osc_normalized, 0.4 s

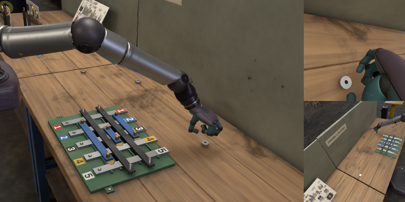R 712 -327 44, 0 2 -100, 73 -69 -1, 25, tips 16 19 106, 16 75 108, 7 43 74, -10 40 66, -22 39 59. Base. Camera -12 -1109 702, 48 75 -45, 86 -51 5

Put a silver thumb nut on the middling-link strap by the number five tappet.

[0.016, -0.011, -0.013, 0.000, 0.003, -0.011, 0.47, 0.000, 0.000, 0.000, 0.000, 0.000, 0.000, 0.000, 0.000, 0.000, 0.000, 0.000, 0.000, 0.000, 0.000, 0.000, 0.000, 0.000, 0.000]
